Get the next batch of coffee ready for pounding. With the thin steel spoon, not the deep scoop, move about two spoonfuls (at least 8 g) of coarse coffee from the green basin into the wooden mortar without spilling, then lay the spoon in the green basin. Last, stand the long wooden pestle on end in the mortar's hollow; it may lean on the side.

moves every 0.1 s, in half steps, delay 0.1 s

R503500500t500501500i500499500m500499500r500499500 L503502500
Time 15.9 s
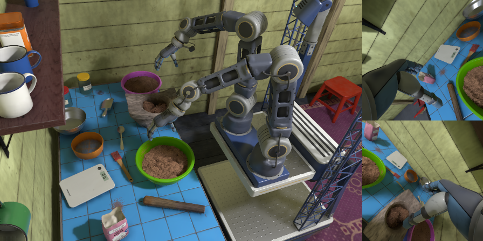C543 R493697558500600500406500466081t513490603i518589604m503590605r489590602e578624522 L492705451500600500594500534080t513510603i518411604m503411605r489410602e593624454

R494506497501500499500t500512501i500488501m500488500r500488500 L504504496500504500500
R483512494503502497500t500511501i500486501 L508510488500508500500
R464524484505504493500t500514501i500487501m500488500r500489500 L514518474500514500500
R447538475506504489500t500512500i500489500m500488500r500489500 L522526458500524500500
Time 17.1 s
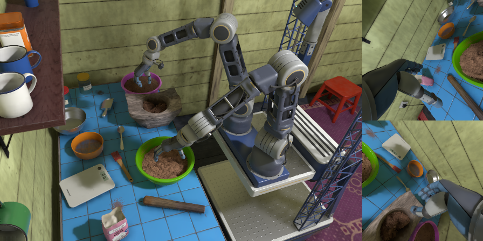C543 R464716546522597512406524475029t513518604i518560606m503560605r490560602e552630528 L501718430501600500600499492080t513510603i518411604m503411605r489410602e593625446

R415558461512506481500t500499500i500501500 L534540433500540503500
R412560461511508482500 L535542432500540500500
R414560463512508484500 L534542433500540500500
R414560463512508484500 L534542433500538500500
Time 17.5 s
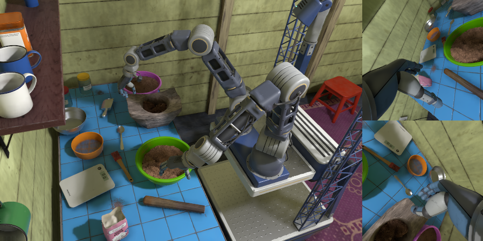C543 R446728538536592518409539483028t513519604i518559605m503560605r490560602e530641524 L508727416500600500593500464080t513510603i518411604m503411605r489410602e590627433

R414560463511506482500 L532540438500536500500
R418562464511506482500 L529536446500532500500
R435570470509506486500 L523528457500526500500
R454580477507504490500 L517520471497518500500
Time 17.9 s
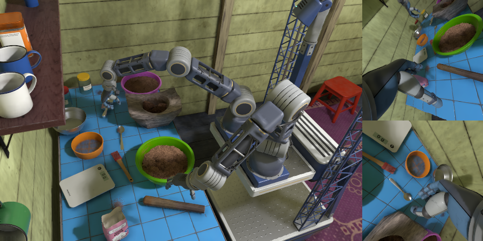C543 R428741530549584523415552491028t513519604i518560605m503560605r490560602e509664517 L513734403500600501581500442080t513510603i518411604m503411605r489410602e588633417

R475592485504502496500 L511510485497510500500
R495602491 L506504495500502500500
R507608496500500500500
R511610498
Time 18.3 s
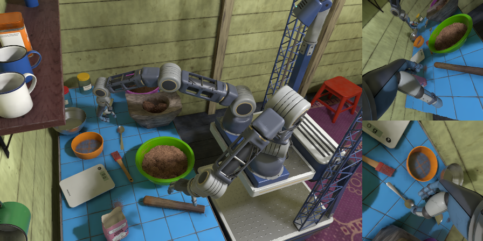C543 R423761527552582525417555493028t513519604i518560605m503560605r490560602e499682515 L515736400500600500578500437080t513510603i518411604m503411605r489410602e587635413

R511604498
R510594496 L501500501
R509572498
R507548499
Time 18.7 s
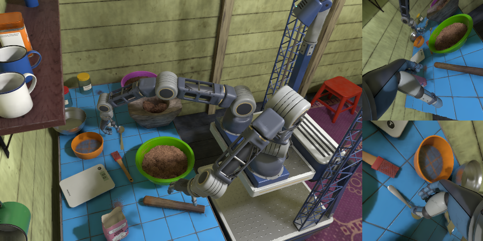C543 R425783527553581525417555493029t513519604i518560605m503560605r490560602e496693514 L515736400500600500578500437080t513510603i518411604m503411605r489410602e587635413

R506524500
R506510500
hold
hold
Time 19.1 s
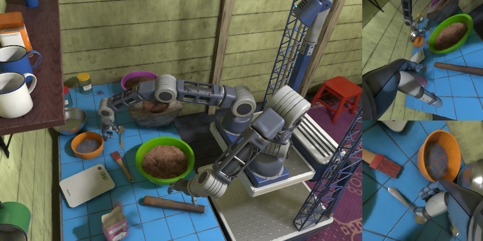C543 R425787526552582525417555493029t513519604i518560605m503560605r490560602e495696514 L515736400500600500578500437080t513510603i518411604m503411605r489410602e587635413

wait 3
R506500500
L504500502
hold
hold
R508506506
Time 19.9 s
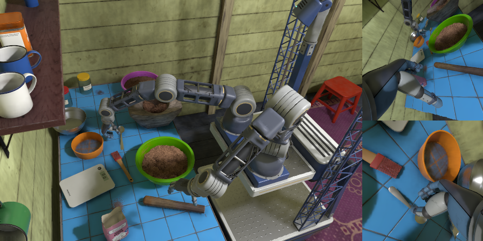C543 R425787526552582525417555493029t513519604i518560605m503560605r490560602e496696514 L515736400500600500578500437080t513510603i518411604m503411605r489410602e587635413

R514514509
R522524515
R525532518
R521534516
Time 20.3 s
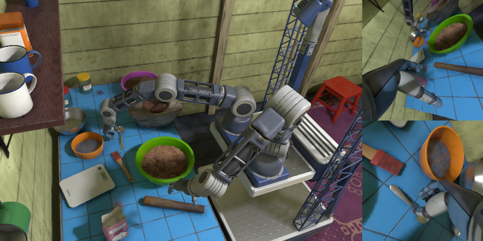C543 R428790528552582525417555493029t513519604i518560605m503560605r490560602e496695514 L515736400500600500578500437080t513510603i518411604m503411605r489410602e587635413

R516532512
R512528508
R507522505
R504516502
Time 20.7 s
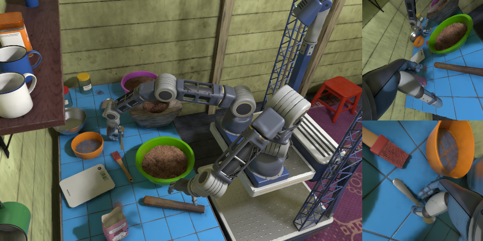C543 R431797531552582525417555493029t513519604i518560605m503560605r490560602e495697516 L515736400500600500578500437080t513510603i518411604m503411605r489410602e587635413

R506514503
Ri500504501
Ri500506501
Ri500508502m500502501
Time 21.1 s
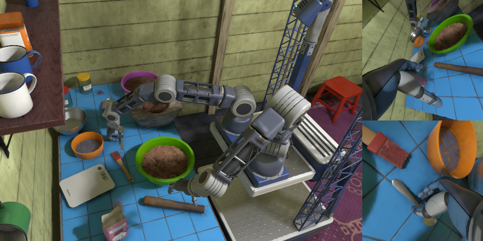C543 R430798531551582525416554493025t513519604i517555604m503558604r490560602e495698516 L515736400500600500578500437080t513510603i518411604m503411605r489410602e587635413

Rm500503501
Rt500505500i500501502m500497501r500495500
R510510502i500499501
R513512502i500498501m500496501r500494500
Rt500504500i500498501m500496500r500494500
R510510502t500504500i500498501m500496500r500494500
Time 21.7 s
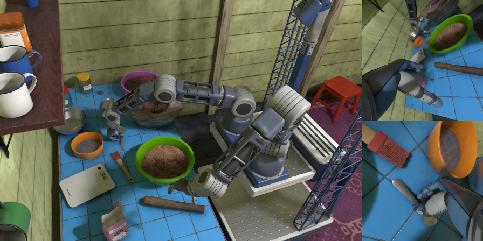C543 R430799531551582525416554493017t513523604i517551604m503554605r490555602e495698516 L515736400500600500578500437080t513510603i518411604m503411605r489410602e587635413

R510508502t500504500i501498501m500496500r500494500
Rt500504500i501498501m500497501r500494500
Rt500504500i500498501m500497501r500494500
Rt500499500i500497501m500496501r500494500
